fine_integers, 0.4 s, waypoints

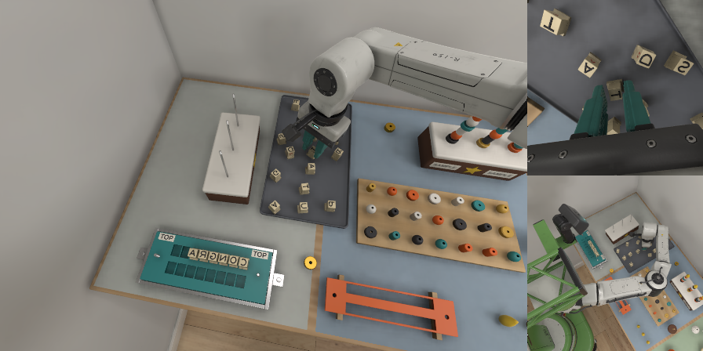R 837 149 845, 0 0 -100, 53 85 0, 24. Base. Head 11 64. Camera 503 207 1350, 43 8 -90, 19 -98 0
83712,14949,84465,-8573,-30182,-28,2387,0,0,0,1903,11220

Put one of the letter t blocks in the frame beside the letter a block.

83600,14937,83361,-8453,-30294,-92,787,3,4,1,1930,11205
